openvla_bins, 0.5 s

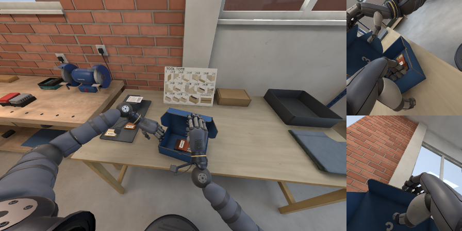R 73 35 535, -12 -54 84, 7 -84 -53, 60, tips 15 10 124, 21 84 125, 4 84 125, -13 83 122, -29 85 110. L -105 129 642, 18 70 69, -94 -9 34, 60, tips 15 -9 125, 22 -84 125, 4 -84 125, -12 -85 122, -28 -87 109. Base. Head 11 43. Camera 616, 0 -73 -68

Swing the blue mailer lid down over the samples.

179 148 104 110 108 90 113 128 130 128 128 126 128 128 126 127 128 127 129 129 126 128 102 82 103 123 108 92 99 128 126 128 127 128 127 128 131 128 128 130 128 128 130 128 128 128 128 128 128
